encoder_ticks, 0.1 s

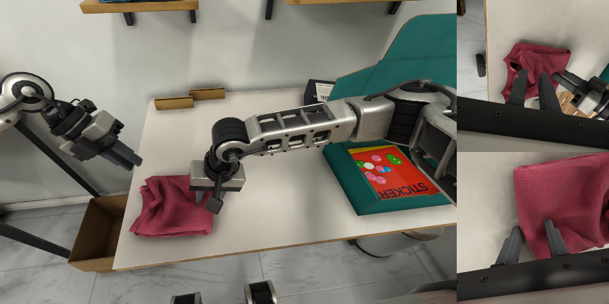R joints 74 25 -98 111 -109 67 -90, 344 8 802, 1 26 -97, 2 97 26, 36. L joints 58 55 -62 102 -80 80 38, 417 173 882, -11 -50 -86, -2 -86 51, 19. Torso joints 377. Base. Head -8 50. Camera 116 -11 1246, 64 -9 -77, -14 -99 0
2885,2332,938,3313,803,2814,1019,36,2711,2672,1346,3209,1138,2956,2480,19,377,0,0,2048,1957,2618

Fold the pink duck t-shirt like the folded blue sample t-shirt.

2883,2328,937,3309,802,2814,1019,26,2711,2672,1346,3209,1138,2956,2479,19,377,0,0,2048,1958,2618
